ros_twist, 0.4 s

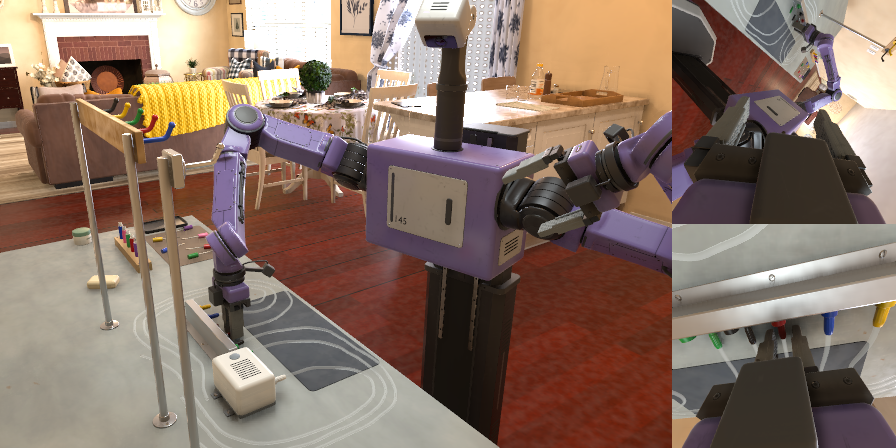R 450 -280 15, 0 0 -100, -24 -97 0, 24. L 289 296 404, 1 -84 -54, 31 -51 80, 94. Base. Camera 1107 625 674, -70 -63 -35, -67 74 0

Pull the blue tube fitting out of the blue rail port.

right_twist: {linear: {x: 0.000, y: -0.004, z: 0.064}, angular: {x: 0.00, y: 0.00, z: 0.00}}
right_gripper: {position: 0.024}
left_twist: {linear: {x: 0.000, y: 0.000, z: 0.000}, angular: {x: 0.00, y: 0.00, z: 0.00}}
left_gripper: {position: 0.094}
cmd_vel: {linear: {x: 0.000, y: 0.000}, angular: {z: 0.000}}
